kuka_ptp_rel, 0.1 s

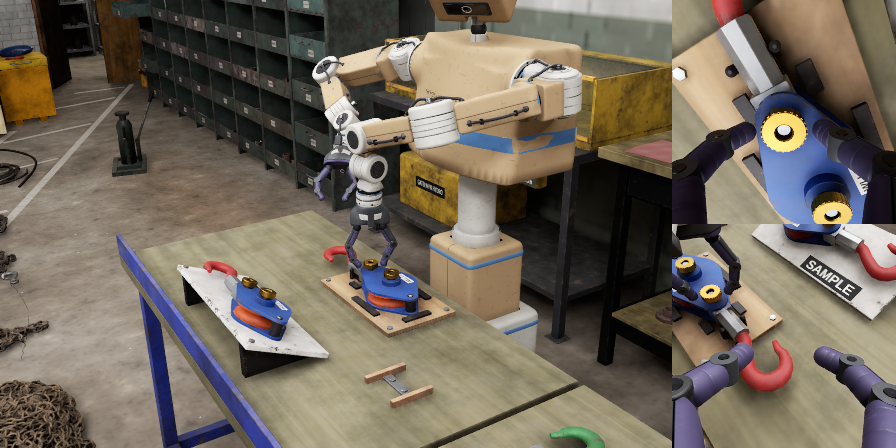R joints 59 70 -100 140 -2 -32 154, 340 -161 172, 55 61 -57, 74 -67 0, 46, tips 0 -31 146, 0 31 147. L joints 86 -3 -106 80 -73 -2 148, 358 51 75, 0 0 -100, -91 42 0, 43, tips 0 30 146, 0 -30 147. Torso joints 616. Base. Camera 1148 1406 807, -43 -82 -37, -88 47 -4

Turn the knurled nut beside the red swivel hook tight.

R: GRIP(45.5)
L: GRIP(33.4)
L: SET_thumb({thumb_x 0.0, thumb_y -3.0, thumb_z 0.0})
L: SET_index({index_x 0.0, index_y 3.0, index_z 0.0})
